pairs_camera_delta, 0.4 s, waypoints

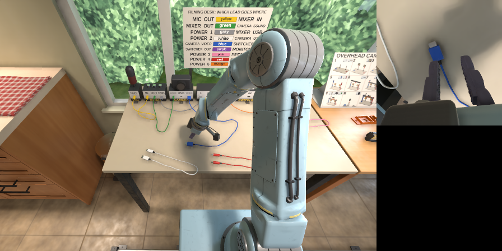R 17 46 760, -30 56 77, 27 -73 63, 29. Base. Head 0 49. Camera 1469, 0 -66 -75

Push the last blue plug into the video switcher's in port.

position x=+3 y=+24 z=-5 rotation rx=+0.1 ry=-1.9 rz=-0.5 | base forward=+0 left=+0 turn_left=+0.0 | head pan=-0.1 tilt=+0.0
